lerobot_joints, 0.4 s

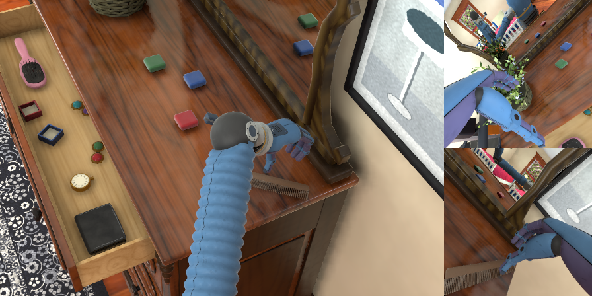R joints 98 32 -75 87 -130 69 -130, 952 -96 82, 25 3 -97, 96 13 25, 50, tips 15 4 143, 23 70 142, 6 70 142, -10 71 137. L joints 78 62 -20 101 68 -108 20, 677 564 250, 0 0 -100, -100 0 0, 116, tips 15 27 139, 23 -111 142, 6 -111 142, -11 -112 137. Torso joints 222. Camera 440 -726 1058, 32 56 -77, 89 -46 4
{"right_j1.pos": 97.9, "right_j2.pos": 32.0, "right_j3.pos": -74.9, "right_j4.pos": 87.5, "right_j5.pos": -130.1, "right_j6.pos": 68.6, "right_j7.pos": -130.1, "right_grip.pos": 43, "right_thumb_x.pos": 15.3, "right_thumb_y.pos": 4.4, "right_thumb_z.pos": 143.4, "right_index_x.pos": 23.0, "right_index_y.pos": 69.8, "right_index_z.pos": 142.3, "right_middle_x.pos": 5.9, "right_middle_y.pos": 69.8, "right_middle_z.pos": 142.2, "right_ring_x.pos": -10.4, "right_ring_y.pos": 70.5, "right_ring_z.pos": 137.4, "left_j1.pos": 78.2, "left_j2.pos": 61.8, "left_j3.pos": -20.1, "left_j4.pos": 100.6, "left_j5.pos": 68.2, "left_j6.pos": -107.7, "left_j7.pos": 19.7, "left_grip.pos": 100, "left_thumb_x.pos": 15.1, "left_thumb_y.pos": 26.8, "left_thumb_z.pos": 138.8, "left_index_x.pos": 23.1, "left_index_y.pos": -110.9, "left_index_z.pos": 142.2, "left_middle_x.pos": 6.0, "left_middle_y.pos": -110.8, "left_middle_z.pos": 142.1, "left_ring_x.pos": -10.6, "left_ring_y.pos": -111.5, "left_ring_z.pos": 137.5, "t1.pos": 221.6}

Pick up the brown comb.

{"right_j1.pos": 96.2, "right_j2.pos": 32.3, "right_j3.pos": -75.7, "right_j4.pos": 87.7, "right_j5.pos": -132.2, "right_j6.pos": 66.6, "right_j7.pos": -128.9, "right_grip.pos": 33, "right_thumb_x.pos": 15.2, "right_thumb_y.pos": 15.0, "right_thumb_z.pos": 144.0, "right_index_x.pos": 23.0, "right_index_y.pos": 68.2, "right_index_z.pos": 142.3, "right_middle_x.pos": 5.9, "right_middle_y.pos": 68.1, "right_middle_z.pos": 142.2, "right_ring_x.pos": -10.4, "right_ring_y.pos": 68.3, "right_ring_z.pos": 137.5, "left_j1.pos": 78.1, "left_j2.pos": 61.8, "left_j3.pos": -20.1, "left_j4.pos": 100.6, "left_j5.pos": 68.2, "left_j6.pos": -107.7, "left_j7.pos": 19.7, "left_grip.pos": 100, "left_thumb_x.pos": 15.1, "left_thumb_y.pos": 26.8, "left_thumb_z.pos": 138.8, "left_index_x.pos": 23.1, "left_index_y.pos": -110.9, "left_index_z.pos": 142.2, "left_middle_x.pos": 6.0, "left_middle_y.pos": -110.8, "left_middle_z.pos": 142.1, "left_ring_x.pos": -10.6, "left_ring_y.pos": -111.5, "left_ring_z.pos": 137.5, "t1.pos": 221.6}
